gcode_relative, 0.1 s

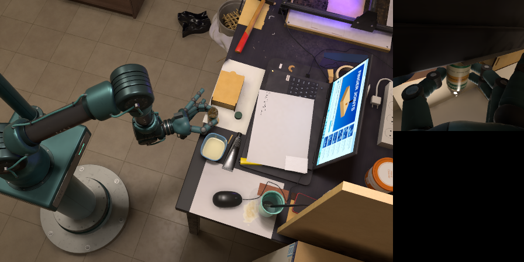R 571 380 41, 84 53 6, -52 84 -15, 37, tips 0 -30 144, 35 98 133, 12 26 147, -12 25 146, -35 98 134. Camera 703 -186 1296, -12 36 -92, 95 30 0

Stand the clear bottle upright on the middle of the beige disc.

G91 G1 X0.0 Y0.1 Z-1.3 A0.0 B0.0 C0.0 S33.6
